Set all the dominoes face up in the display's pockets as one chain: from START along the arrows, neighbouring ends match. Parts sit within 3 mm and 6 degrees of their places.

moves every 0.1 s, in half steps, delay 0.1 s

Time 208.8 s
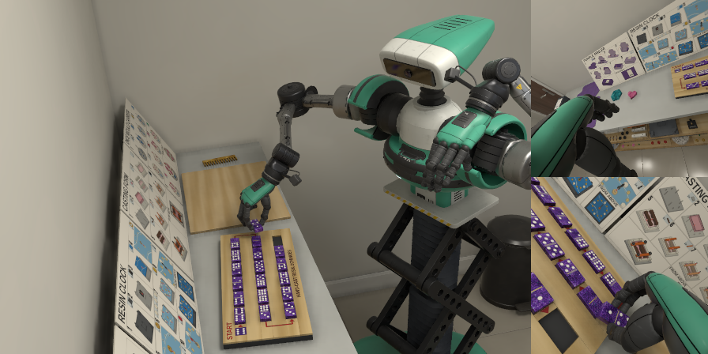C527 R480728622492600504407494464020t515529624i523565625m506565625r490543556l478542551e512671714 L585642517498600499583503555096t515512623i521394624m504394625r487393622l472396602e663655515

R554516467508534504500
R537518480506522502500
R523518487504514500500t501518494i499491497m500490496
R510512494
R504508498
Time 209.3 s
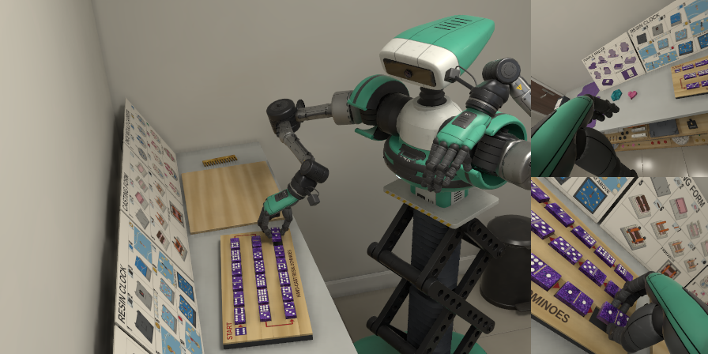C527 R493732614490599510401491490020t515529624i523565625m506565625r490543555l478542551e504677695 L585642517498600499583503555096t515512623i521394624m504394625r487393622l472396602e663654515

hold
hold
R500500500t501520494
R498502500502500502500
R498506502
R500508502
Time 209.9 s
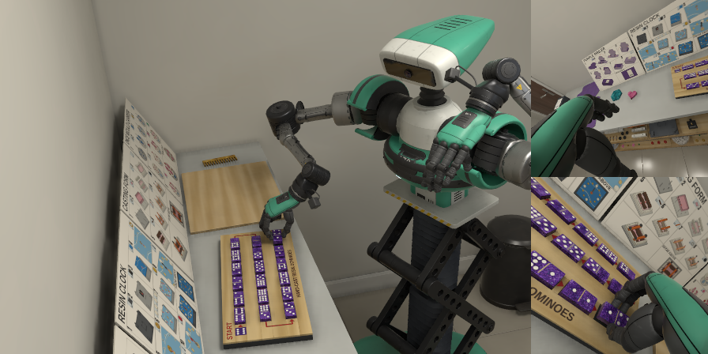C527 R493733614491599511401491491020t515529624i524565625m506565625r490543555l478542551e504678693 L585641517498600499583503555096t515512623i521394624m504394625r487393622l472396602e663654515

R500508502
R502506498
hold
R500504500494498498500
R498504504488498493500
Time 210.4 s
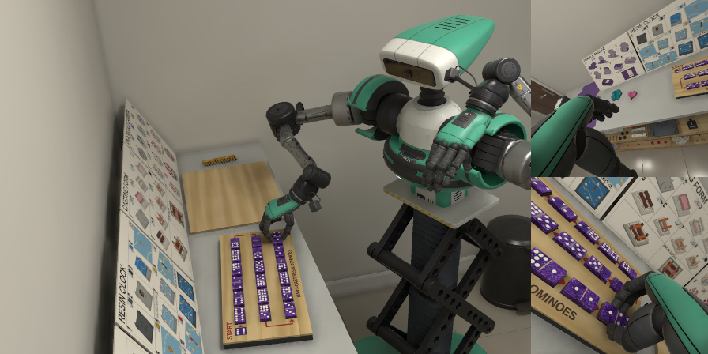C527 R493735614490599511401491491020t515529624i524565625m506565625r490543555l478542551e504679693 L585641517498600499583503555096t515512623i521394624m504394625r487393622l472396602e663654515

R498504506484500491500
R498504506486500491500
R498504504490500494500
R500504502496500498500
hold
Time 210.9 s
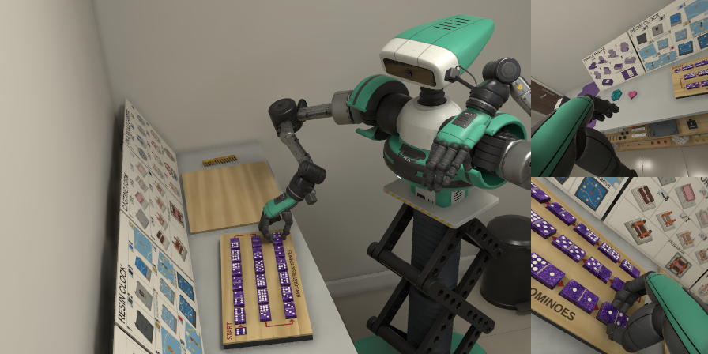C527 R493735614496600501401496491020t515529624i524565625m506565625r490543555l478542551e506678700 L585641517498600499583503555096t515512623i521394624m504394625r487393622l472396602e663654515

Rt500519494
Rt500514496i499493498m500492497
R500502500t500505499i500498499m500497499
Rt500499500i500501500m500501500
Rt500499500i500501500m500501500
